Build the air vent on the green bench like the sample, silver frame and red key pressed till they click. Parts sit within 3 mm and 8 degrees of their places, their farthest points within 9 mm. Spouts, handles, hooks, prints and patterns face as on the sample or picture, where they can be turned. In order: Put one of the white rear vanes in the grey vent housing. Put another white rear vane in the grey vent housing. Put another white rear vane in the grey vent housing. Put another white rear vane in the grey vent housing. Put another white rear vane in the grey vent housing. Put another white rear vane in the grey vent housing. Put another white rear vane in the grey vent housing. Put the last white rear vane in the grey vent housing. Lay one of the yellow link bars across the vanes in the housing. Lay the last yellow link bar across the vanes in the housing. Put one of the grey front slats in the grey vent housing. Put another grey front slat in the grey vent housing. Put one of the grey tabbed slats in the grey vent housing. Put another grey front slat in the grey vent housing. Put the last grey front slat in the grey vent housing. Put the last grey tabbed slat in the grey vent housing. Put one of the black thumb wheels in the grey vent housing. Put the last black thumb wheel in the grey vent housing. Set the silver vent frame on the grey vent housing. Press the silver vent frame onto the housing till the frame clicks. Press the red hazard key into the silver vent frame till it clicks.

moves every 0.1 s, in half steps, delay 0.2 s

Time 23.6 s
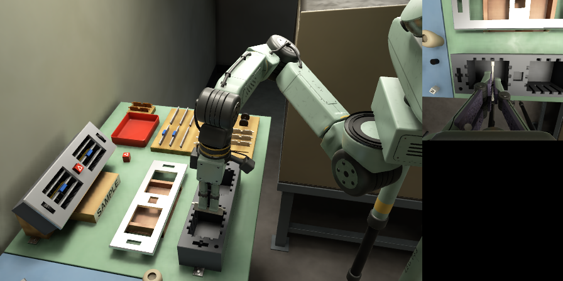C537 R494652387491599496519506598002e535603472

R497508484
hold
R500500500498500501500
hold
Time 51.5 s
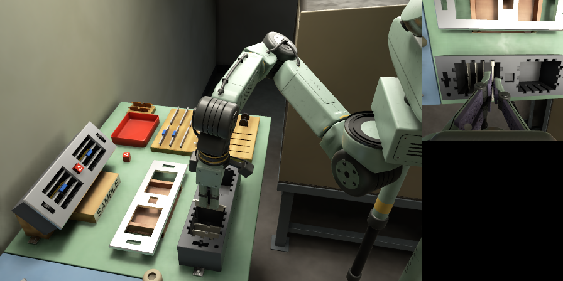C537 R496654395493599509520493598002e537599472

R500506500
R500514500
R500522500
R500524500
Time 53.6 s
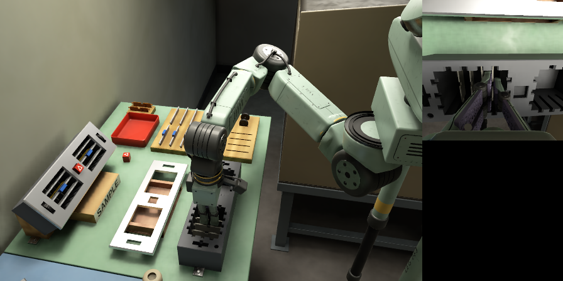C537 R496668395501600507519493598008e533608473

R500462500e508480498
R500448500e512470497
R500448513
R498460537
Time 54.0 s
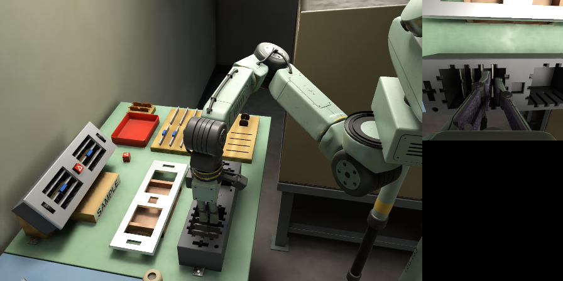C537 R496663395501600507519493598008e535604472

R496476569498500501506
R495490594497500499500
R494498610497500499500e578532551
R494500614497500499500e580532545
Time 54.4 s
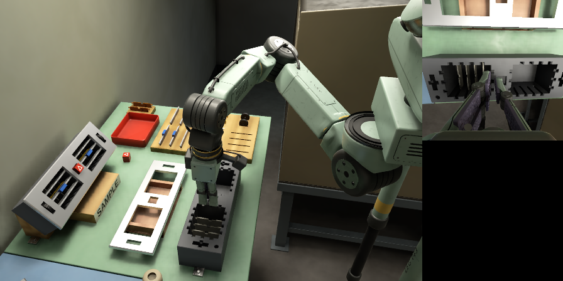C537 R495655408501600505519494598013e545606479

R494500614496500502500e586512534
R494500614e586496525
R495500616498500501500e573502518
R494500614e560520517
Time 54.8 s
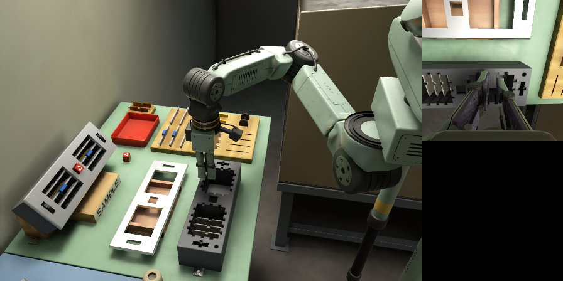C537 R494655430500600503519497598014e563609487

R493502617498500501500e554520514
R493504617498500501500e554492505
R495516607498500501500e544494503
R495532594e527510505
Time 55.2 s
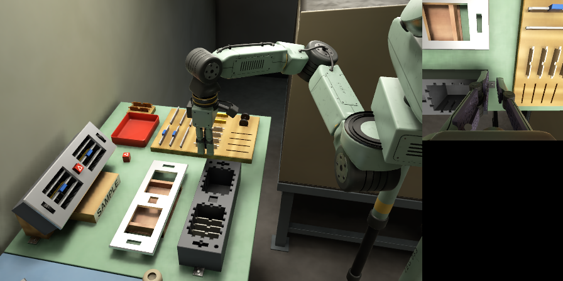C537 R492655457500600500519500598014e575612490

R495542567e514522506
R495540536
R498526510
hold
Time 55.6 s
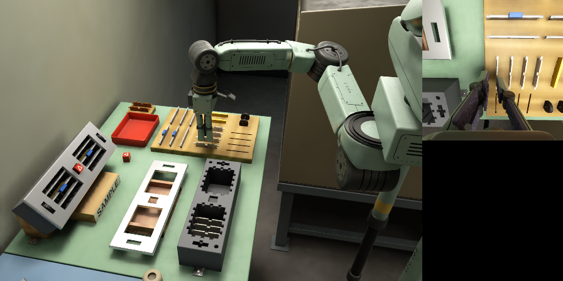C537 R491663472500600499519501598014e579615491

R500502500
hold
hold
R499510498
R499518498
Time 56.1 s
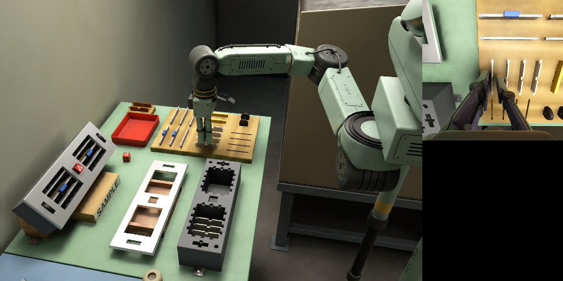C537 R491664472500600500519500598014e579616491

R500522500
R500518500
R500512500
R500506500
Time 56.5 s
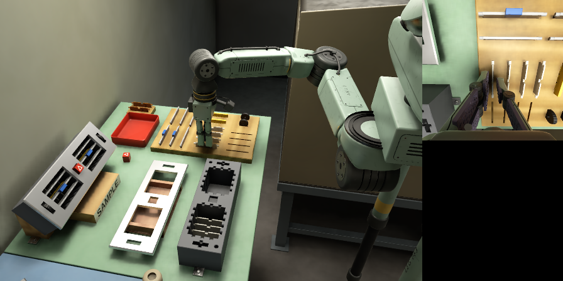C537 R491668472500600500519500598014e579618492

hold
hold
R500500500500500500486
hold
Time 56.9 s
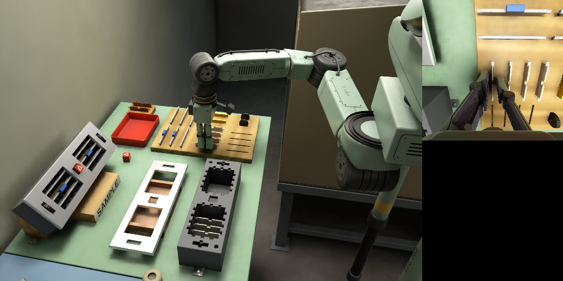C537 R491669472500600500519500598014e579618492

hold
hold
hold
hold
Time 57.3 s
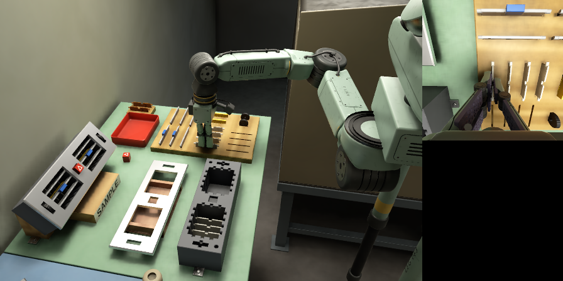C537 R491669472500600500519500598003e579618492

hold
hold
R500498500
R500488500
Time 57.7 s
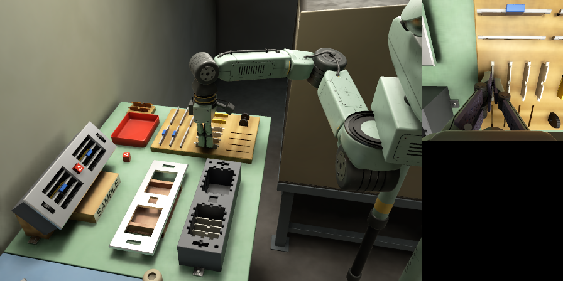C537 R491669472500600500519500598002e579618492

R499474498
R500450491e496468493
R504432480e497458490
R508430452e495458489
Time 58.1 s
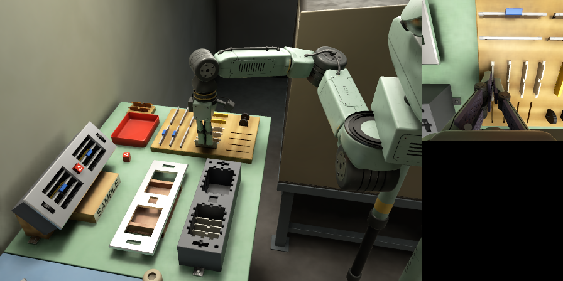C537 R491664471500600500519500598002e579615491

R512444425498500501500e494470492
R514468406497500504500e495478494
R514488397495500507500e494488496
R515498390495500507500e489490496
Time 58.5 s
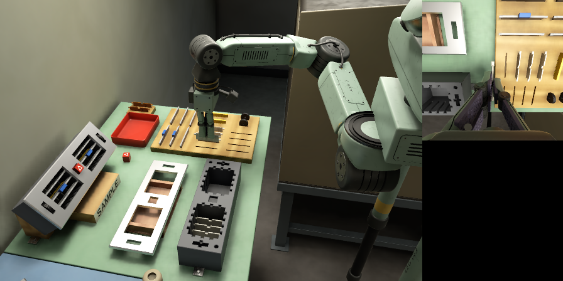C537 R494652455497600500519501598002e578608489

R516500392495500507500e482492495
R516502392495500507500e477488494
R516500392494500505500e469484491
R513502400495500504500e463482489
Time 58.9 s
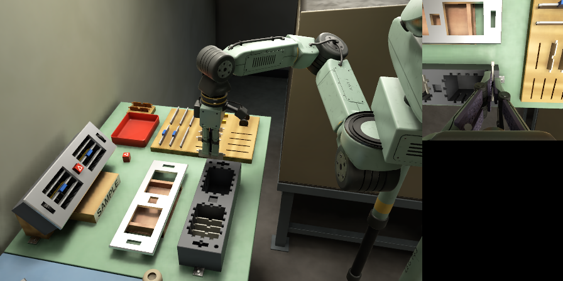C537 R497651435493600497519504598002e574605488

R512506412495498504500e465484488
R508510438
R505512464
R502508486
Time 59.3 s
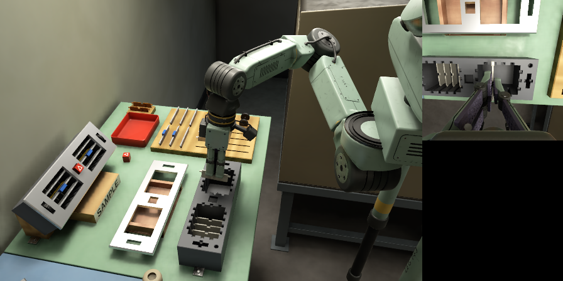C537 R500652417490599495518506598002e567602485

hold
R500500500
hold
R500502500
R500508500
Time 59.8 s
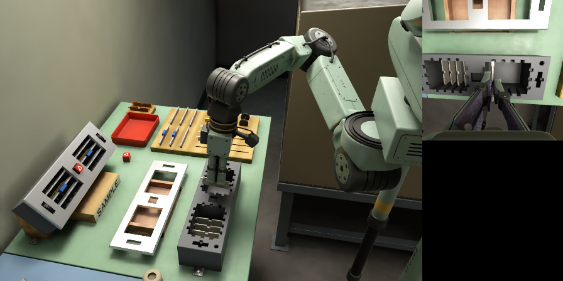C537 R500653415490599494518507598002e566602485

R500514500
R500520500500502500500
R500522500
R502522499500500500500
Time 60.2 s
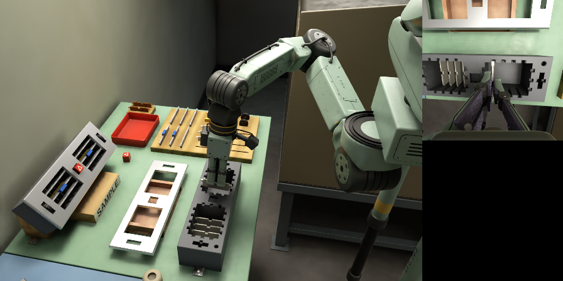C537 R500656415490599495518507598002e566603486

R502520499
R500520500500500496500
R500522500498500492500
R498528501497500488500
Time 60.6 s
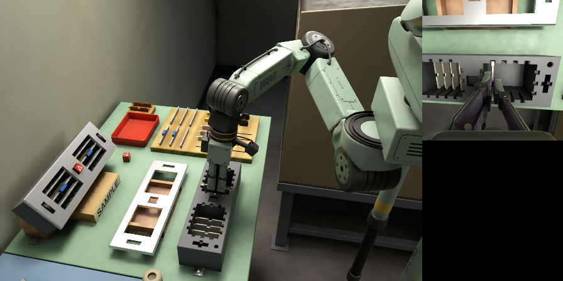C537 R500661415491599495519507598002e565605486

R498530501498500487500e481508498
R498526501e488504499
R499520498e494504501
R500512500e498504501
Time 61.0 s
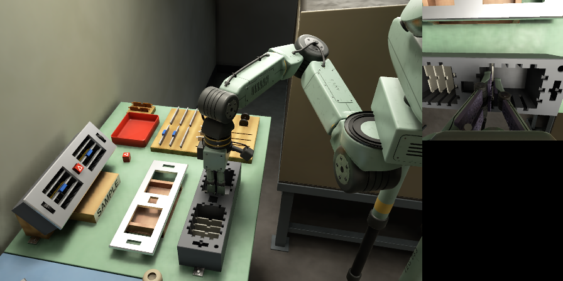C537 R500666415499600493519507598002e562607486

R500508500e501502502
hold
hold
hold
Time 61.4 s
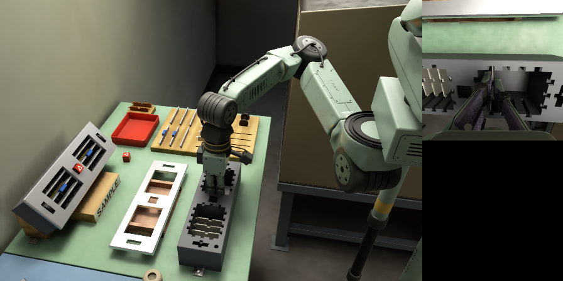C537 R500668415498600493519507598002e561607486

R500500500500500500510
R500500500500500500503
R500492500
R499480498
R499462498
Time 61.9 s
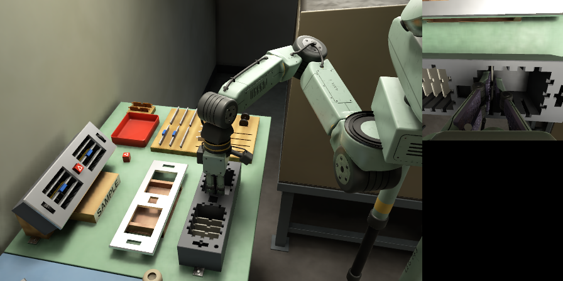C537 R500667415498600493519507598008e562607486

R500446500
R498446514
R496460538e526492503
R492478566499500498506e540502509
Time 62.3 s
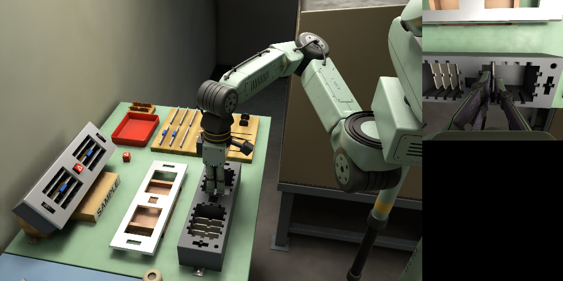C537 R499657417498600493519507598008e563604485

R490490594502500499500
R487498611504500500500
R488500617506500499500e544520512
R488502617506500499500e539514507
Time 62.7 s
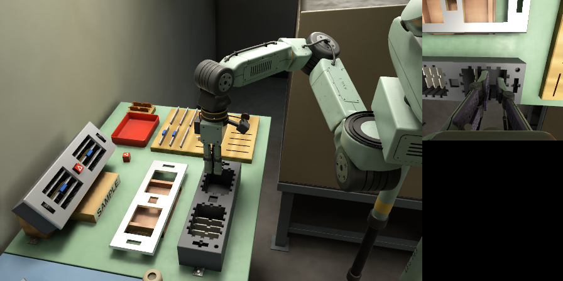C537 R497655434498600494519506598014e572607488

R489500619506500499500e531510505
R488502617506500499500e522512505
R487504620506500499500e518512505
R489516610506500499500e513516505
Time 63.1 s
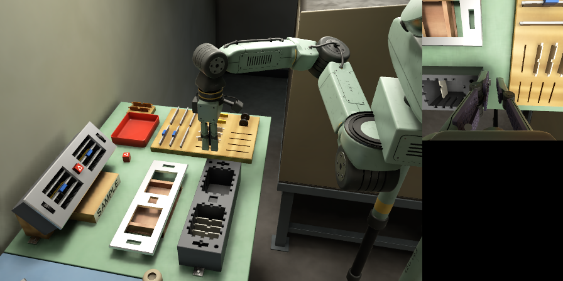C537 R495655462500600498519502598014e579610490

R490532594e512520505
R491540569
R495538536
R499528512
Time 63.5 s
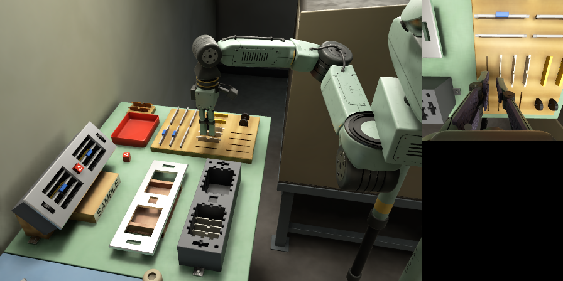C537 R493662479500600499519501598014e581614491

hold
hold
hold
R497512499
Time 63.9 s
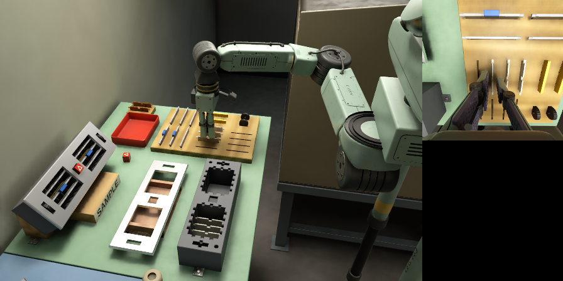C537 R493664480500600500519500598014e582616491

R497522499
R500526500
R500518500
R500512500
hold
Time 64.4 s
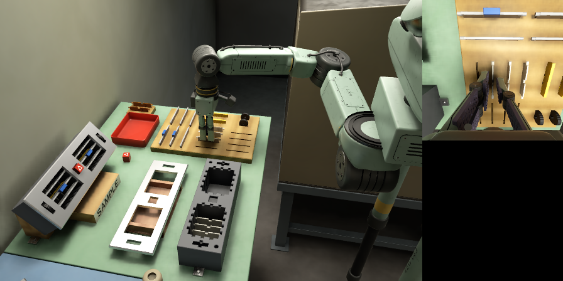C537 R493668480500600500519500598014e582619492

hold
hold
R500500500500500500486
hold
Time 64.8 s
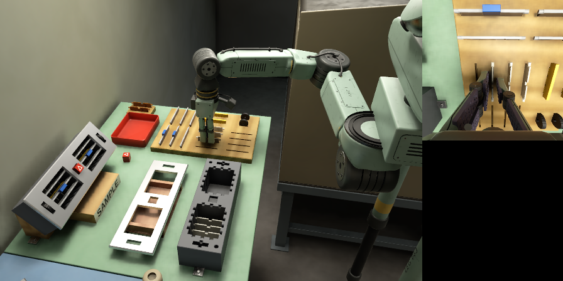C537 R493669480500600500519500598014e582619492

hold
hold
hold
hold
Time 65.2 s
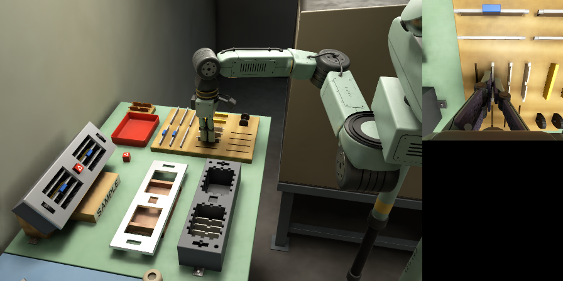C537 R493669480500600500519500598003e582619492

hold
hold
R500494500
R500482500
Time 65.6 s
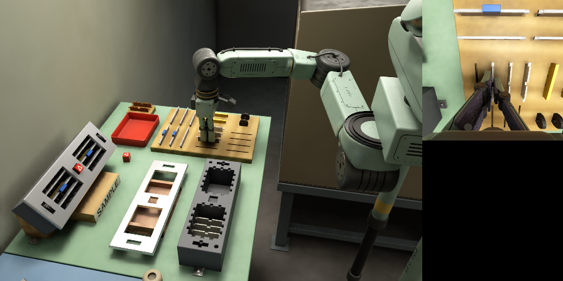C537 R493669480500600500519500598002e582619492

R502460495e500476496
R502434486e496458491
R505426464
R508438434
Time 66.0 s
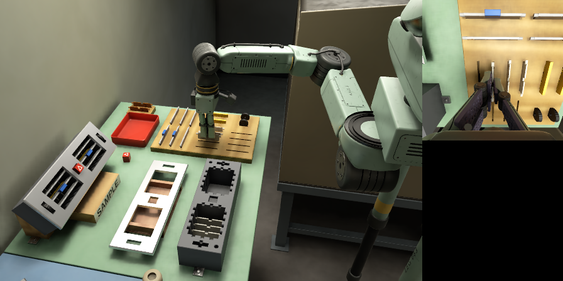C537 R493659478499600500519500598002e582614491

R511460410499500503500e496474493
R514478393500500504500e496476493
R514494388501500506500e493482495
R515500386501500506500e486482494
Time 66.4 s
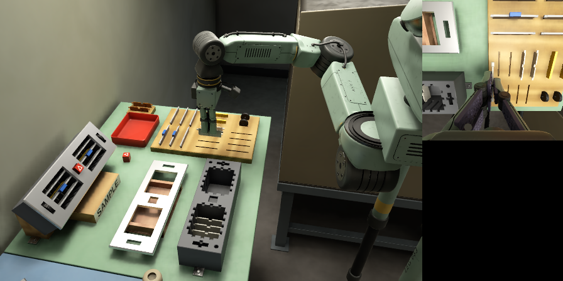C537 R496651458497600501519499598002e581608489

R513500387498500505500e479480493
R513500387498500505500e469478491
R513502391498500505500e463476487
R512506398e456482488
